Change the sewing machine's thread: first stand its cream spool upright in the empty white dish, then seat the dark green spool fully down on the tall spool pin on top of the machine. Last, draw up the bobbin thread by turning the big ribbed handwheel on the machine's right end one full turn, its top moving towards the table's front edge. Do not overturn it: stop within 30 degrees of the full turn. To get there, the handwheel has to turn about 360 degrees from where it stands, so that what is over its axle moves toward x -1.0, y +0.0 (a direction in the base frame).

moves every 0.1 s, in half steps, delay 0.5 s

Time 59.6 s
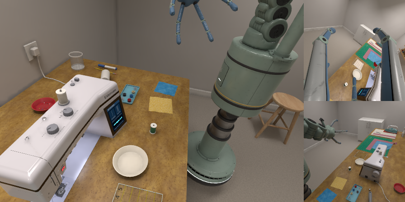C538 R541528397517537409409542500182t500400692i595469692m559581692r441581692l405469692e567469486

hold
R491504495502500509500t500506500i494502500m497495500r503495500l506502500
R476510491501498523500t500512500i489504500m493491500r507491500l511504500
R461518484502494540500t500511500i489504500m493491500r507491500l511504500
R446524479505492554500t500509500i490503500m494491500r506491500l510503500
R434528476508492563500t500506500i490503500m494491500r506491500l510503500
R428530474511492568500t500505500i490503500m494491500r506491500l510503500
R428532474515490569500t500505500i490503500m494491500r506491500l510503500
R429532472517488568500t500507500i490503500m494491500r506491500l510503500
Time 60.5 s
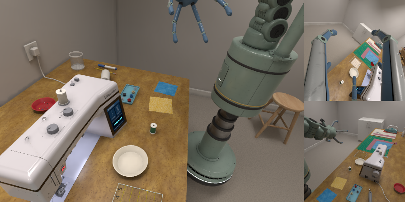C538 R537530395513540409404527498165t500411692i584473692m552572692r448572692l416473692e566470484

R427532472520486566500t500508500i489503500m494491500r506491500l511503500
R429532472522484567500t500509500i489503500m493491500r507491500l511503500
R428532474524484566500t500509500i489503500m493491500r507491500l511503500
R426532474527484564500t500509500i489504500m493491500r507491500l511504500
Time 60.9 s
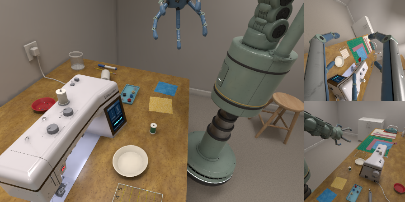C538 R521537390500550413402481490143t500419692i572477692m545561692r455561692l428477692e562471477

R427532472529482563500t500509500i489504500m493491500r507491500l511504500
R428532470532480562500t500509500i489504500m493491500r507491500l511504500
R430530470534478560500t500510500i489504500m493490500r507490500l511504500
R427530472537478559500t500510500i488504500m493490500r507490500l512504500
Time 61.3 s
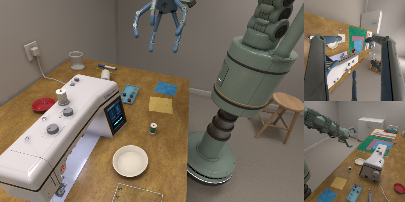C538 R505545385485559421423442472116t500430692i559481692m536550692r464550692l441481692e558473468

R430534470540476556500t500511500i488504500m493490500r507490500l512504500
R427532472540476554500t500512500i495502500m497496500r503496500l505502500
R425532471543476553500t500512500i495502500m497495500r503495500l505502500
R428534470545476551500t500512500l503501500
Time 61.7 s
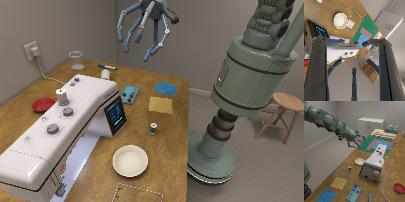C538 R489552380470565431460425447089t500442692i545485692m528538692r472538692l455485692e554476455

R425530471548476550500t500504499i492502498m495494498r505494498l507502498
R428534470549474546500t500513496i479507494m487482494r513482494l521507494
R430532470548476542500t500502500i499500500m499499500r501499500l501500500
R435532472547478537500t500510498i493502498m495493498r505493498l508503498
